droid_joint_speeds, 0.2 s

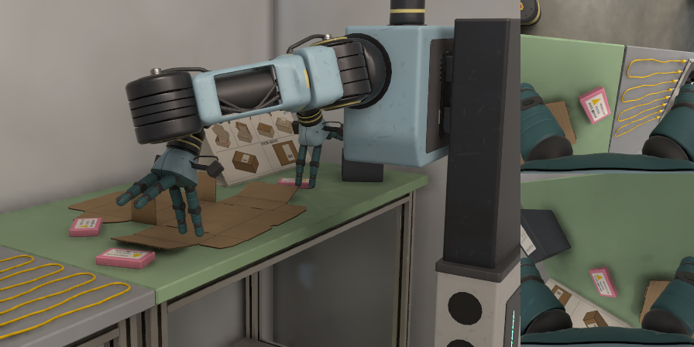R joints 67 64 -79 124 60 -111 -35, 390 -330 78, 2 -48 -88, -3 88 -48, 112, tips 19 -94 113, 19 95 112, -19 93 114, -19 -94 113. L joints 75 63 -89 128 65 -111 -24, 366 310 78, 0 48 -88, -3 88 48, 112, tips 19 94 113, 19 -95 113, -19 -94 113, -19 95 113. Torso joints 735. Base. Camera -431 1225 417, 53 -82 -20, -84 -54 0

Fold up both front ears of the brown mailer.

[-0.13, -0.28, -0.17, -0.03, -0.13, 0.03, 0.32, 0.00, 0.000, 0.000, 0.000, 0.000, 0.000, 0.000, 0.000, 0.000, 0.000, 0.000, 0.000, 0.000, -0.16, -0.33, -0.13, -0.09, -0.12, 0.04, 0.31, 0.00, 0.000, 0.000, 0.000, 0.000, 0.000, 0.000, 0.000, 0.000, 0.000, 0.000, 0.000, 0.000, 0.002, 0.000, 0.000, 0.00]
